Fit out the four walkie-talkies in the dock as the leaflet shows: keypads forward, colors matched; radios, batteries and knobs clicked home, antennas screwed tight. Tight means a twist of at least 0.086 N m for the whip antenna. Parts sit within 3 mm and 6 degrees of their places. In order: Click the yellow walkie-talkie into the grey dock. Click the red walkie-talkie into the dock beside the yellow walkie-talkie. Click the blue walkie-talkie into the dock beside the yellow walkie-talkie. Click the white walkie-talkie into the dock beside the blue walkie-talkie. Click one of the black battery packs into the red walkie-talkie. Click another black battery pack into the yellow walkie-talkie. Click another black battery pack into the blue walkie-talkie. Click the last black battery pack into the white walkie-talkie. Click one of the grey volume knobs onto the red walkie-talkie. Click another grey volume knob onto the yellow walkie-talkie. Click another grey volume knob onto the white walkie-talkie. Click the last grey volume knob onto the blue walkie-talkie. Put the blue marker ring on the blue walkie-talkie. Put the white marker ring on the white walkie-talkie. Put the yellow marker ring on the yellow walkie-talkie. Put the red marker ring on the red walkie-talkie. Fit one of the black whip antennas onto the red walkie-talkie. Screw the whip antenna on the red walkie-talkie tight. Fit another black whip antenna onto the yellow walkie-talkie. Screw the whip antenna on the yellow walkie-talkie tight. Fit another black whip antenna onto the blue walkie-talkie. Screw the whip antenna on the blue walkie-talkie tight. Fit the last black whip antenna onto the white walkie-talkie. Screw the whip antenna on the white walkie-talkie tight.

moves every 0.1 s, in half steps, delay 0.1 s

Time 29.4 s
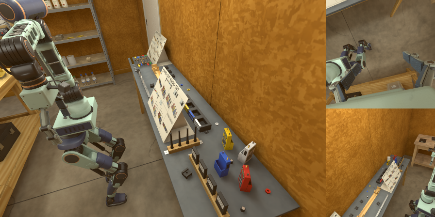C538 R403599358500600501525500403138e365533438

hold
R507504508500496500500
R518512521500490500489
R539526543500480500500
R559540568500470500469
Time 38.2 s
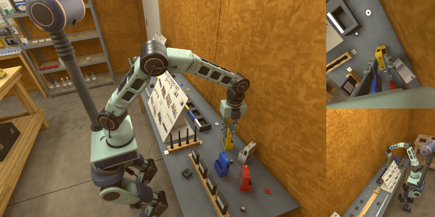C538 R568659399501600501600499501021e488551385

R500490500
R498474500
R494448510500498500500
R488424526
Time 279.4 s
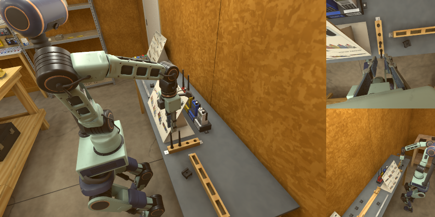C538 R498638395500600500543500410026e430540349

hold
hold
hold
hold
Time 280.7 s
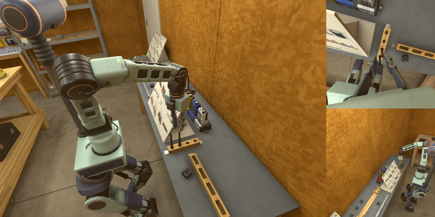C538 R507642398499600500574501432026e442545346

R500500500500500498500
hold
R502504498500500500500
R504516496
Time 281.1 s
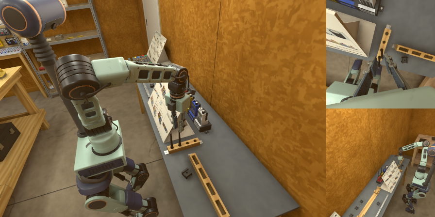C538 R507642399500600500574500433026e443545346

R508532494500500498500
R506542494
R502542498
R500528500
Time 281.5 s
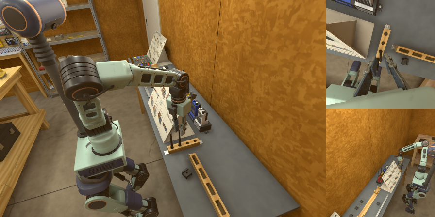C538 R509648398500600500574500433026e445546346

R498512500500500500474
R500502500
hold
hold
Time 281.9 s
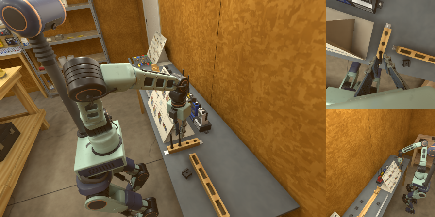C538 R509652397500600500574500433014e447547346

R500500500
hold
R500498500
R500486500
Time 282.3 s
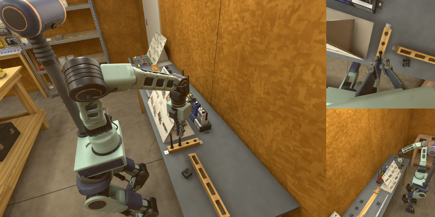C538 R509652398500600500574500433008e447547346

R500468500
R502440500
R506418500500496500500
R516400506500488502500e490496500
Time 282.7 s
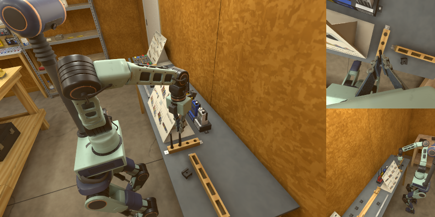C538 R509643398501600500575499433008e443545346

R530390514500478502500e512504502
R548394523498462502500e542510509
R562404535498446502500
R575416551500430500500
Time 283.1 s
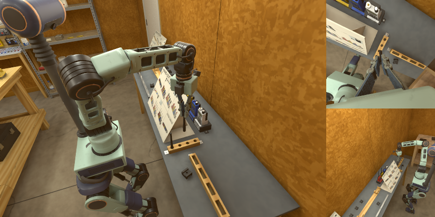C538 R516620401500600500587500451008e445546347

R581430561500418500500
R577444573500410500500
R571456583500402500500
R557472591500400498500
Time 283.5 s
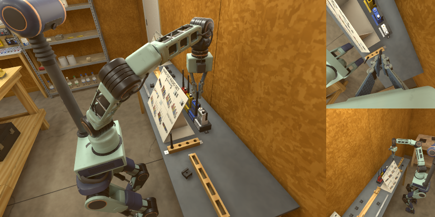C538 R532605415499600500599501511008e466553355

R541484595500400498500
R525498602502400498500e557528585
R511510606502402500500e539522583
R498522612502400500500e533524578
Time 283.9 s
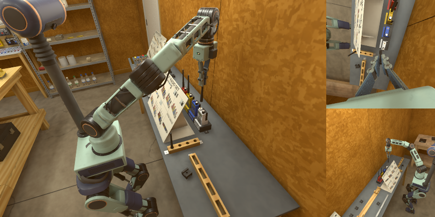C538 R540602438498600500559501580008e485562377

R486536614502404498500e533530568
R477552600502418498500e529532548
R473560582502434500500
R479554554502456502500
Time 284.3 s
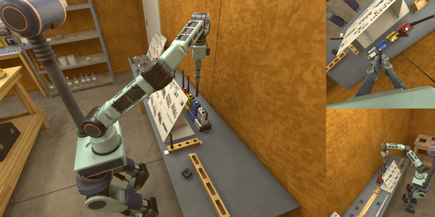C538 R537611457499600499506501600008e490567388

R488540528502478500500
R494522510502492500500
R498506502502498500500
hold
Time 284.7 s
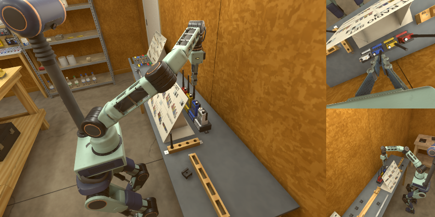C538 R534618463499600500491500600008e493571390

hold
R502496498
R502492496502500500500
hold
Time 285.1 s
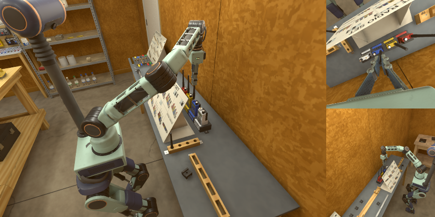C538 R534617463499600500491500600008e493571390

R500496498
hold
hold
R500502498500502498500
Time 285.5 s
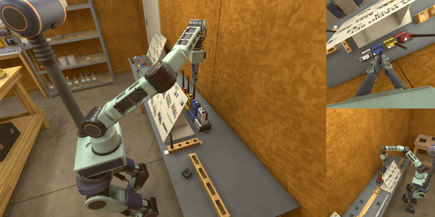C538 R534617463499600501490499600008e492571389

R500504496
R500508496500500498500
R500512500
R500518502
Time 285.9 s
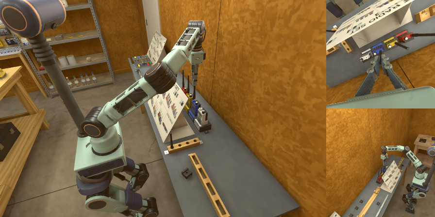C538 R534618462500600501491499600008e492571388

R500518500500508500500
R500512498500546500500
R500506500500588500500
R500506500500610502500
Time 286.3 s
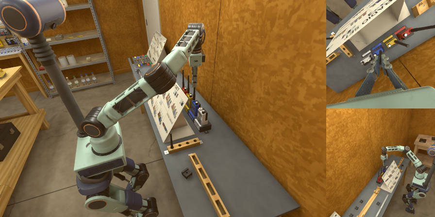C538 R534620462501600501514499599008e492571387

R498506500498614502500
R498506500498614502500
R496506500498616500500
R496506498498614502500
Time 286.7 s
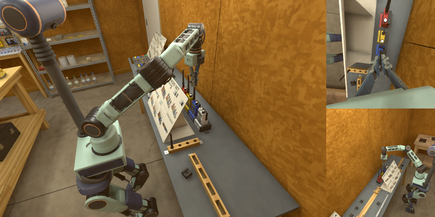C538 R534620463501600501589498546008e488564388

R496506500498614502500
R496506500498612502500
R496506500498614502500
R496506500498614502500
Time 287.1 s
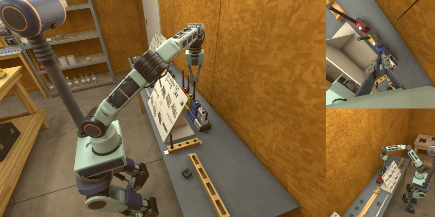C538 R535620463501600501597499475008e485561390

R494506502498614502500e478480520
R494506502498614502500
R496506502500614502500e494494510
R496506502500612502500e506506500
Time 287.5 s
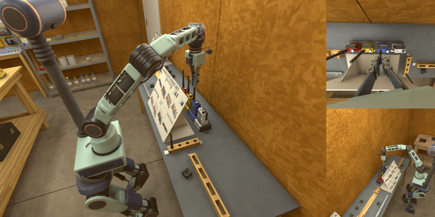C538 R535620463501600500545499411008e480556394

R496506504500614502500
R496506504500616502500e504504502
R496506504500614502500e506504498
R498506504500614502500e506504498
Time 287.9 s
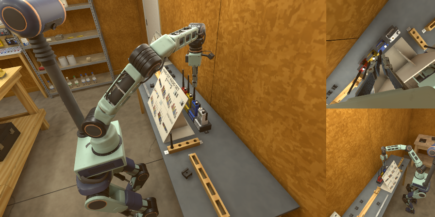C538 R535620462500600500464500407008e481557394

R498506504500614500500e504504500
R498506504500614500500
R500506504500614500500e502502498
R500506504500614500500
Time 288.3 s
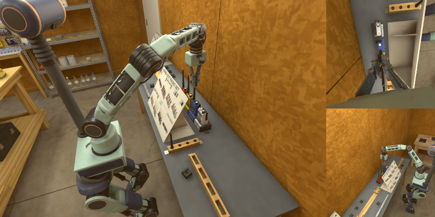C538 R535620462500600500406500465008e480557394

R500506502500606500500
R500506504500568500500
R502506504500526500500
hold
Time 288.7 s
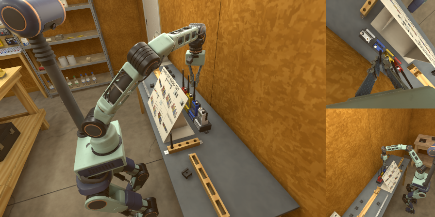C538 R535620462500600501403499525008e479555395

hold
R502502502
R502496502
hold
hold
